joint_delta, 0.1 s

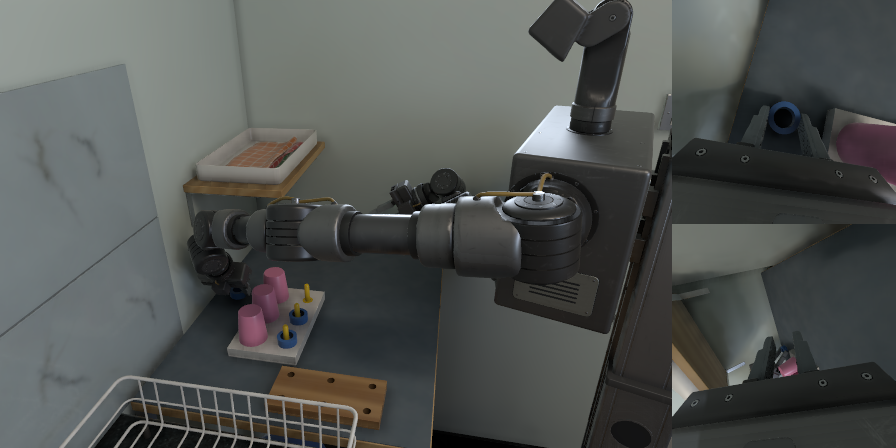R joints 9 -7 -17 137 41 -87 46, 522 -156 977, 82 27 -50, -47 -15 -87, 25. L joints 83 11 -113 29 -42 40 57, 749 160 864, 19 -53 -83, -94 -34 0, 40. Torso joints 735. Base. Camera -3 888 1531, 48 -76 -44, -86 -52 -3

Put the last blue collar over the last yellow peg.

L520517518536477483499495 B500500500
